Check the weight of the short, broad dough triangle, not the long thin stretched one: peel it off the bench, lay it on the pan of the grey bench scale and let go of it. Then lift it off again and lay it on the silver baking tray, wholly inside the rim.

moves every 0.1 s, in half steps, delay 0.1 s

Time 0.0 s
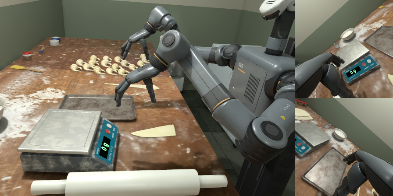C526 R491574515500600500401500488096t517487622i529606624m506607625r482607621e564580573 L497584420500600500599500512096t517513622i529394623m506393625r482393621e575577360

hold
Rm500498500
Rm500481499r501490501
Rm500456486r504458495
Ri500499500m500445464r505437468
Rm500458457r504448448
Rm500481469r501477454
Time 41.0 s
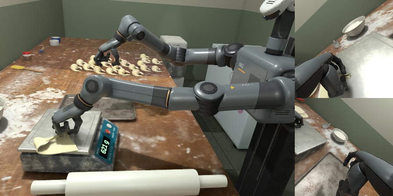C526 R457586507500600500401500484028t517516608i527576609m506544575r487540567e549581554 L437620412497600499597503522000t516465606i524449608m506455564r486457556e553574408

hold
hold
hold
hold
hold
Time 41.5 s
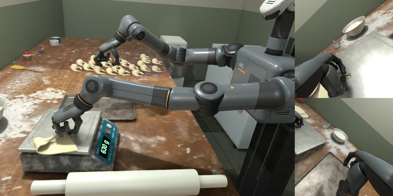C526 R457586507500600500401500484028t517516608i527576609m506544575r487540567e549581554 L437620412497600499597503522000t516465607i524449608m506455564r486457556e553574408

hold
hold
hold
hold
hold
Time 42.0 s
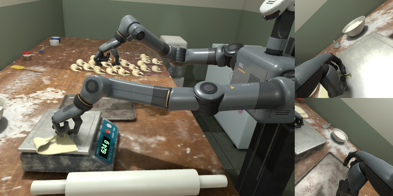C526 R457586507500600500401500484028t517516608i527576609m506544575r487540567e549581554 L437620412497600499597503522000t516465606i524449608m506455564r486457556e553574408

hold
hold
hold
hold
hold
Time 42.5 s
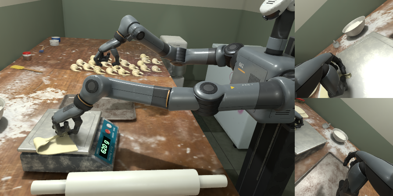C526 R457586507500600500401500484028t517516608i527576609m506544575r487540567e549581554 L437620412497600499597503522000t516465606i524449608m506455564r486457556e553574408

hold
hold
L500500500
L500492500
L501486498t502493498i499506497
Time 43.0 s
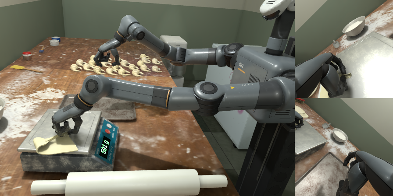C526 R457586507500600500401500484028t517516608i527576609m506544575r487540567e549581554 L437619412497600499597503522000t516465607i524449608m506455564r486457556e553574408

L501480498
L503478499t502493497i499507497
L501476498t502492497
L502476496499502502500
L501474498
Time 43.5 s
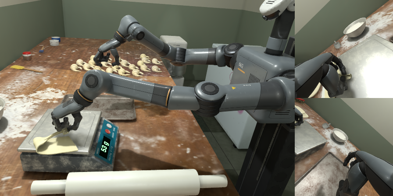C526 R457586507500600500401500484028t517516608i527576609m506544575r487540567e549581554 L437614412497600499597503522000t516464607i524450609m506455564r486457556e553573405

L501472494499502502500i500507495
L501468494501502503500t503492496
L503464495500502504500
L502460492
L502456492498502504500e503482479
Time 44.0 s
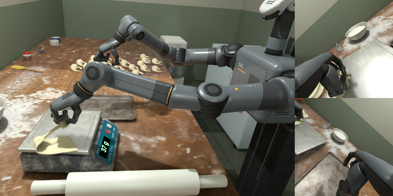C526 R457586507500600500401500484028t517516608i527576609m506544575r487540567e549581554 L438606410494600499598506520000t516464607i524450608m506455564r486457556e553571400

L502452492500502504500
L505448491500504504500
L506444489499504506500t503492497
L504442489499504506500
L504442489500504504500
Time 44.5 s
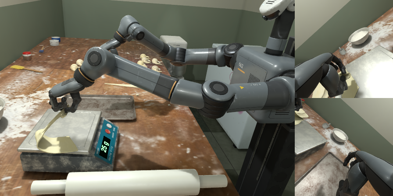C526 R457586507500600500401500484028t517516608i527576609m506544575r487540567e549581554 L438592408489599498598511517000t516464607i524450608m506455564r486457556e554567394

L507440488499502506500
L506438489499504506500
L507438488499504506500
L508438490499504506500
L507440492499504506500
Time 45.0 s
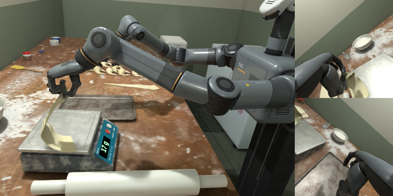C526 R457586507500600500401500484028t517516608i527576609m506544575r487540567e549581554 L440575405484599498598516514000t516464607i524450608m506455564r486457556e555561390

L506438497499504506500
L509444505500506504500
L510452515501508503500
L509476530500508500500
L508504543499508497500e500498504
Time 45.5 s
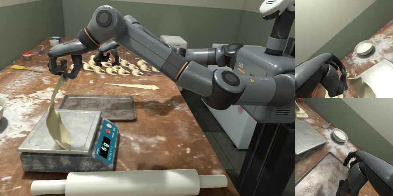C526 R457586507500600500401500484028t517516608i527576609m506544575r487540567e549581553 L442561406480598498598520508000t516464607i524450608m506455564r486457556e555557390

L507522550499508497500
L505530549500506496500
L505538549500504496500
L506544551500504496500
L506548551501506494500
